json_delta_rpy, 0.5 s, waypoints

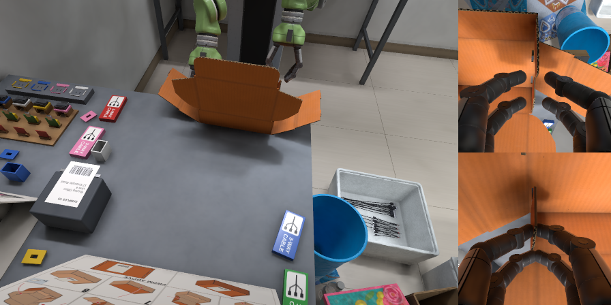R 563 -115 76, 56 0 -83, 0 100 0, 0, tips 18 -6 145, 18 5 146, -18 5 145, -18 -4 145. L 452 111 115, 42 0 -91, 2 100 0, 20, tips 18 19 146, 18 -18 146, -18 -18 146, -18 18 146. Base. Camera 1183 46 634, -61 -7 -79, -16 99 3

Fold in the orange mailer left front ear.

{"right": {"position": {"x": -2.4, "y": 0.3, "z": -10.2}, "rotation": {"roll": -0.1, "pitch": 1.4, "yaw": 0.2}, "thumb": {"thumb_x": 0.1, "thumb_y": 29.1, "thumb_z": -20.1}, "index": {"index_x": 0.0, "index_y": -44.2, "index_z": -37.3}, "middle": {"middle_x": 0.0, "middle_y": -42.4, "middle_z": -36.1}, "ring": {"ring_x": 0.0, "ring_y": 41.7, "ring_z": -35.6}}, "left": {"position": {"x": -1.2, "y": 0.3, "z": -21.0}, "rotation": {"roll": 0.0, "pitch": 0.0, "yaw": -0.9}, "thumb": {"thumb_x": 0.0, "thumb_y": -0.6, "thumb_z": 0.5}, "index": {"index_x": 0.0, "index_y": -0.6, "index_z": 0.6}, "middle": {"middle_x": 0.0, "middle_y": -0.2, "middle_z": 1.1}, "ring": {"ring_x": 0.0, "ring_y": -0.3, "ring_z": 0.6}}}
